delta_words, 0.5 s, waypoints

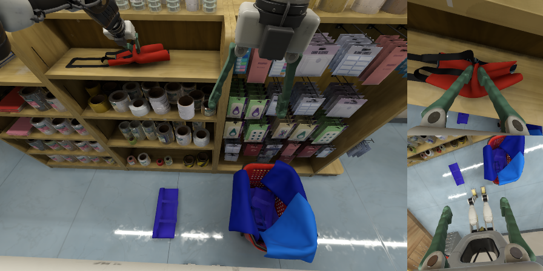R 88 238 247, -6 100 -7, 99 5 -13, 124. L -309 374 752, -1 79 62, 100 0 2, 9. Camera 1484, 0 81 59, 100 0 0

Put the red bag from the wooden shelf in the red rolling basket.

R left 53 down 70 away 11 tipnear 11 cw 12 tipleft 9 L right 4 up 86 near 48 tipnear 3 cw 2 tipright 3 close 4
